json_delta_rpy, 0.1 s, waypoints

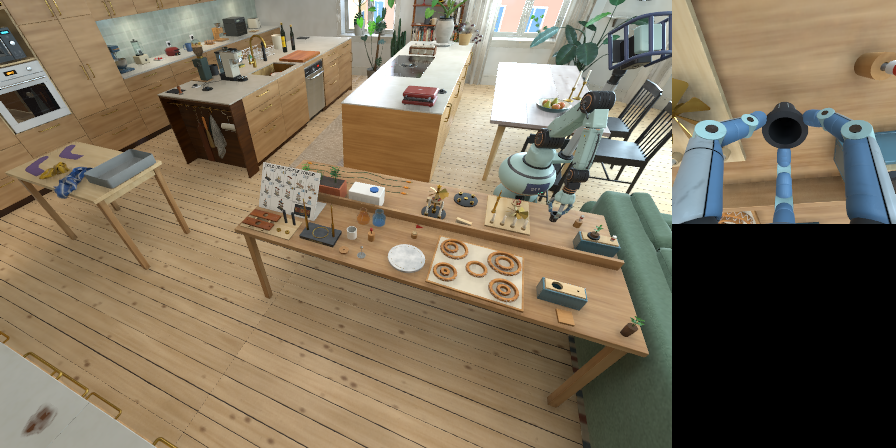R 345 -43 98, 0 0 -100, 87 49 1, 48, tips 0 -31 146, 29 16 146, -28 16 147. Base. Camera 1652 -1252 1236, -75 -3 -66, 1 100 -5

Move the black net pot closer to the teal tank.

{"arm": {"position": {"x": 17.6, "y": -11.4, "z": 8.5}, "rotation": {"roll": 0.0, "pitch": 0.1, "yaw": -0.1}, "grip": 0.24, "thumb": {"thumb_x": 0.0, "thumb_y": 8.3, "thumb_z": -2.4}, "index": {"index_x": -10.5, "index_y": -5.9, "index_z": -3.4}, "middle": {"middle_x": 11.0, "middle_y": -6.3, "middle_z": -3.6}}, "base": {"forward": -0.5, "left": -0.1, "turn_left": 0.0}}
